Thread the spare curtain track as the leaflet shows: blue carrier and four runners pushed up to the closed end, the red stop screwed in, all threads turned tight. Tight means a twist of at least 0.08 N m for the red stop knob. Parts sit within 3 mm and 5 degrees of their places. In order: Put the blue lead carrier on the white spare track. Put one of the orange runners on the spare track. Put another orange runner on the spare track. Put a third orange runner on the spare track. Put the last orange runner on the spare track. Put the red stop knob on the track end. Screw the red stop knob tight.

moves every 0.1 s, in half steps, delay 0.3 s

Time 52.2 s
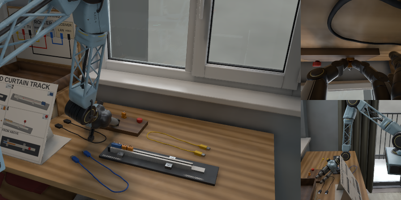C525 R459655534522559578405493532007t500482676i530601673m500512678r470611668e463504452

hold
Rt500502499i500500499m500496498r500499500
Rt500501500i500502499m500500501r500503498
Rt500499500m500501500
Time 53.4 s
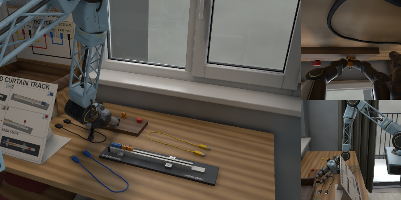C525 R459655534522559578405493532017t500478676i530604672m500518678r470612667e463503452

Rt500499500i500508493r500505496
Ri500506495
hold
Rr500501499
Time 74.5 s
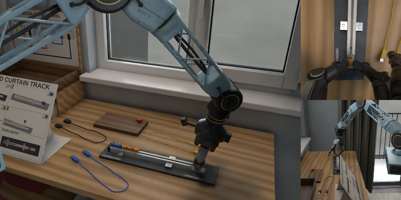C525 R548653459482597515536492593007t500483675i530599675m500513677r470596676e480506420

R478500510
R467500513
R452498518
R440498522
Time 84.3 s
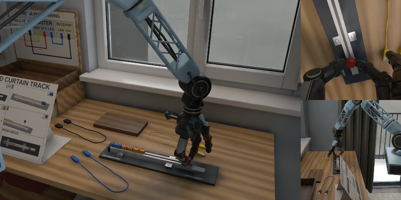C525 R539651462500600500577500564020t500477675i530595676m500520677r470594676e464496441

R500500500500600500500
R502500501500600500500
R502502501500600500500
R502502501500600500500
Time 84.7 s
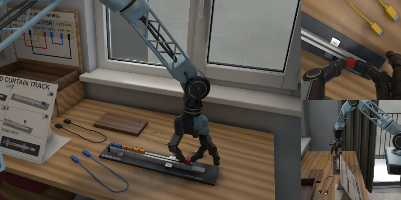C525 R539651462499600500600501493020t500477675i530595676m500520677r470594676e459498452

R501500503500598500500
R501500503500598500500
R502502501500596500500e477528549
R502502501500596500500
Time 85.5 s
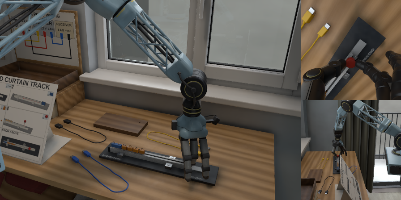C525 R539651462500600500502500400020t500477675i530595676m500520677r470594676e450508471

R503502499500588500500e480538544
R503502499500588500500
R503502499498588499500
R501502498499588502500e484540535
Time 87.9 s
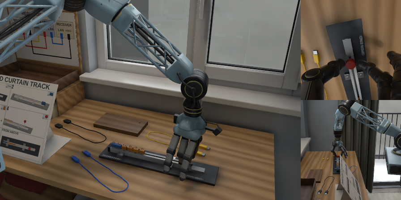C525 R540651462500600500459500409030t500473675i530603672m500526678r470602673e450509473

R500498500500406500500i500508494
R500500500500404500500i500505496r500504496
R500500500500404500500
R500498500500404500500r500505496
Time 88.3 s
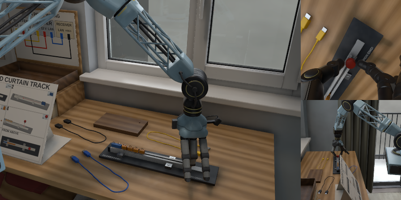C525 R540651462500600500519500402032t500471676i530621660m500527678r470620661e452505467

R498500499500402500500i500501499r500505496
R500500500500402500500r500505496
R501498498500400500500
R500498500500400500500
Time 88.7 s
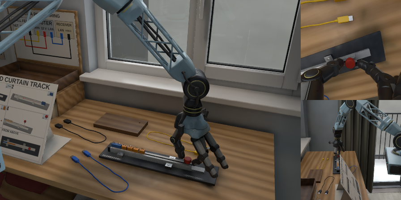C525 R540651462500600499585500447033t500470676i530624658m500527678r470622659e458500455

R498500499502398501500
R498500499502396501500
R501500498500394500500
R500500500500394500500
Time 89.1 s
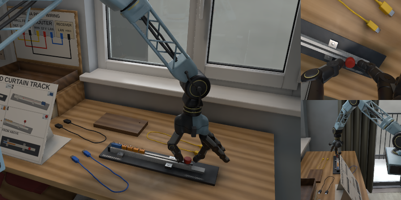C525 R539651462500600500598500520033t500470676i530624657m500527678r470625657e462497445

R500500500500396500500
R499498497500396500500
R498498499500396500500
R500500500500396500500
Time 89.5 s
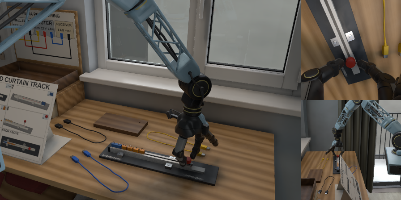C525 R540651462500600500562501579033t500470676i530624657m500527678r470625657e466496437

R500500500502394501500
R500500500502394501500
R500500500500396500500
R500500500500396500500
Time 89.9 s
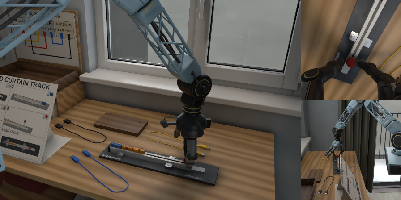C525 R539651462500600500478500597033t500470676i530624657m500527678r470625657e471496424

R500500500500396500500
R501500498500398500500
R500500500500400500500
R500500500502402501500
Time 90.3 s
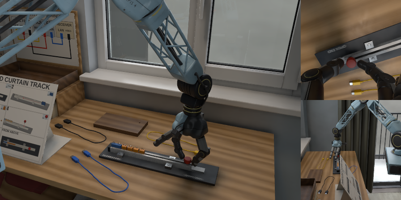C525 R540651462500600500421500561033t500470676i530624657m500527678r470625657e475498416

R498500499502402501500
R500500500500404500500
R500502500500430500500
R500502500501468498500
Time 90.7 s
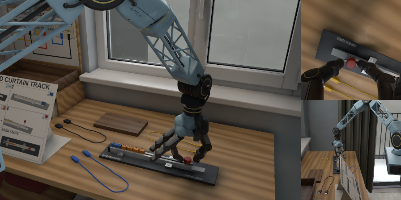C525 R540651462499600500400499490033t500470676i530624657m500527678r470625657e479501405

hold
hold
Rt500501500
R499500502500502500500t500504500m500497500
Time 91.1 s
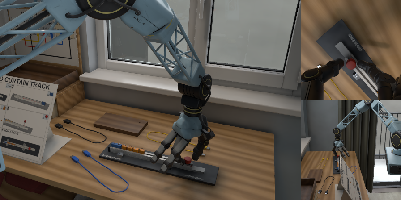C525 R540651462500600500413500450033t500470676i530624657m500527678r470625657e481504399

R498500503500504500500t500506500m500495500
R498500503500506500500
R499500502500506500500t500506500m500495500
R500498500t500506500m500500501
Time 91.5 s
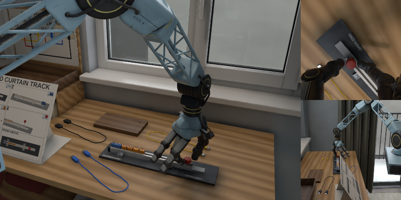C525 R539651462500600500412500452028t500473676i530624657m500525678r470625657e481504399

R500498500500510500500t500502499m500497499r500499501
R500500500502544501500t500504498i500496504m500492497r500496503
R500500500500578500500t500506497i500493506m500487495r500493506
R500498500499596502500t500507497i500493506r500493506
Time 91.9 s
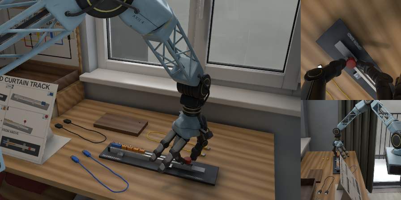C525 R539651463500600500411500455023t500477677i530624657m500523679r470625657e481503400

R500498500500600500500t500507497i500492506m500488496r500492506
R500498500500600500500i500492506r500492506
R500498500500600500500t500507498i500492506r500492506
R502498501500602500500i500492505r500492505
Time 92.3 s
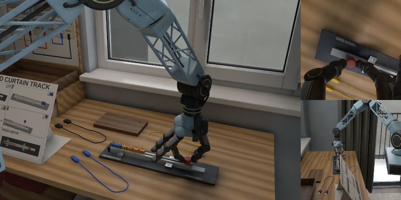C525 R539651462500600500402500520020t500478675i530617663m500521678r470617663e478500408

R500498500500604500500i500492505r500492505
R501498503500604500500i500492505r500492505
R501498503500606500500i500492505r500492505
R502498501499606502500
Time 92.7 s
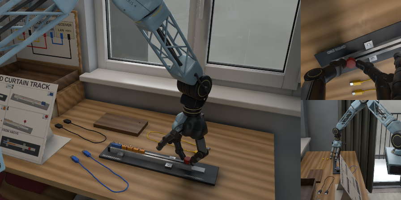C525 R539651462500600500444500583020t500478676i530607670m500521678r470607670e474497418

R502498501499606502500
R502500501500604500500e477498558
R501498503500604500500
R501498503500606500500
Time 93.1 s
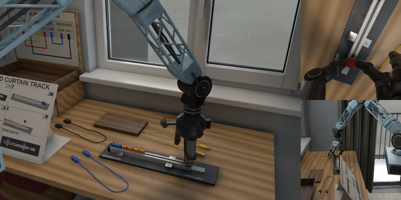C525 R539651462499600500520500598020t500477676i530600674m500521678r470600675e469496429

R500500500500606500500
R500500500500606500500
R500500500500606500500
R499500502499604502500
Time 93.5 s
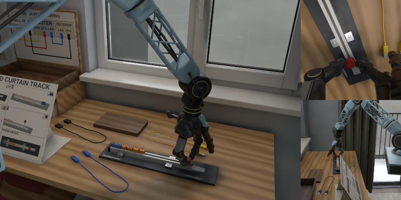C525 R539651462500600500584500555020t500477676i530600675m500520678r470599675e464496440

R501500503499602502500
R501500503500600500500
R499500502500600500500
R499500502500600500500
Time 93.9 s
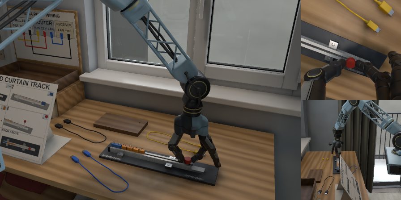C525 R539651462499600500598501480020t500477676i530600675m500520678r470599675e460498450

R501500503499598502500
R501500503499596502500
R501500503500596500500
R499500502498596499500
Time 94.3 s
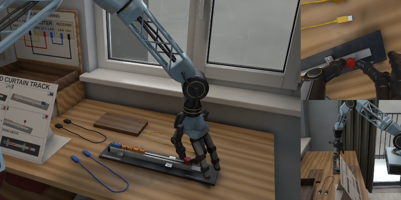C525 R539651462499600500558501419020t500477676i530600675m500521678r470599675e456502460

R501500503500594500500
R502500501500592500500
R500500500499592502500e481530543
R499502502499590502500
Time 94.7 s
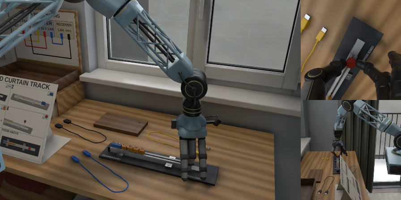C525 R539651463500600500490500400021t500478676i530600675m500522678r470599675e451506468

R499502502500590500500e480534541
R498502499500590500500e479540543
R497502501499588502500e477546547
R499502502499588502500e480544541
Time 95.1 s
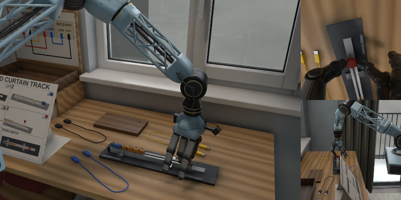C525 R540651462500600500436500423021t500479676i530600675m500522678r470599675e449511475

R499502502500588500500
R499502502500564500500e489524522
R499502502502528501500
hold
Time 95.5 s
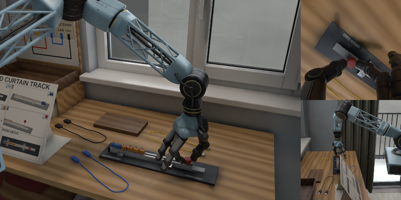C525 R540651462500600500401500488020t500479676i530600675m500522678r470599675e443521485

R499500502500500500500
hold
R498502503t500505498
R498502503500496500500t500503499m500494498
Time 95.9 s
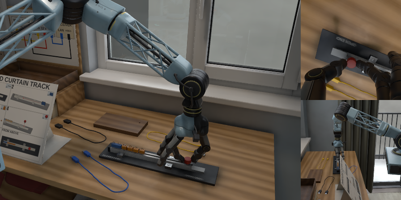C525 R540651462500600500400500502020t500479676i530600675m500522678r470599675e443522486

R498504503500494500500t500499500m500500501
R498504503500492500500m500501500
R496504502502490501500t500499500m500501500
R497502501500470500500t500499500m500501499
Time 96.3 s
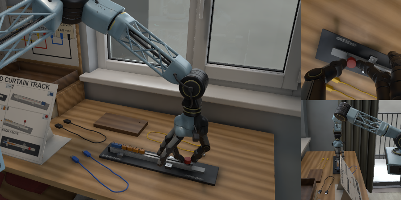C525 R540651462500600500400500500021t500478676i530600675m500523678r470599675e443522486

R498500499500438500500t500499500m500502500
R498500499499418502500t500495500m500504500
R499502497500410500500t500496500e532444440
R498500499500408500500t500496500i500505497m500502500r500505497e535434426
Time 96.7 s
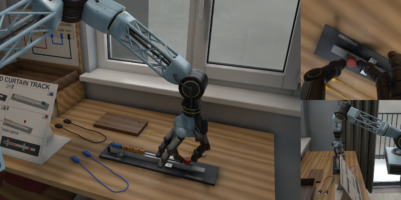C525 R539651463500600500401500483024t500477676i530600675m500524678r470599675e443521486

R501494498500408500500t500497500i500514491r500514491
R499498502500408500500i500515491r500515491
R499500502500408500500i500515490r500515490
R499500497500406500500i500513490r500513490
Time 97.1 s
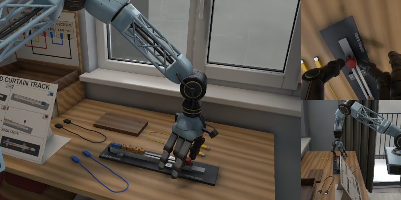C525 R539651462500600500440500420032t500472676i530604672m500527678r470604672e450509472

R500498500501404498500
R500500500500404500500i500506495
R501498498500404500500i500504496r500505496
R500500500500402500500
